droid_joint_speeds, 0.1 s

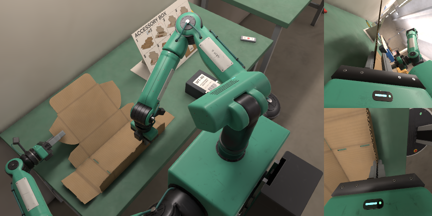R joints 106 17 -119 121 -89 63 10, 415 -25 909, 1 -1 -100, -100 0 -1, 3. L joints 47 37 -44 65 144 -76 -46, 685 195 968, -1 -100 1, -71 1 71, 22. Torso joints 637. Base. Camera -57 426 2017, 38 -46 -80, -77 -64 0

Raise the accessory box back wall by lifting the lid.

[0.00, 0.00, 0.00, 0.00, 0.00, 0.00, 0.00, 1.00, 0.00, -0.02, 0.00, 0.06, -0.03, 0.07, 0.04, 0.80, 0.000, 0.000, 0.000, 0.00]
